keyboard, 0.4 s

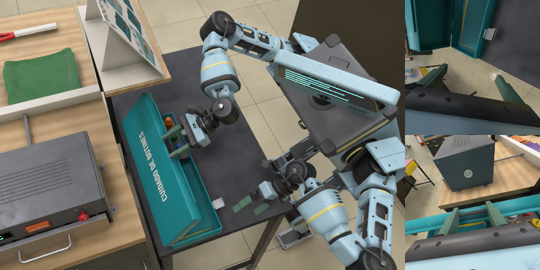R -55 1060 668, -81 49 -32, -36 0 93, 60. L 194 1149 497, -66 70 -27, 66 71 25, 110. Base. Camera 1278, 4 83 56, 100 -5 0

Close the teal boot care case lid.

R> d6 f2 x2
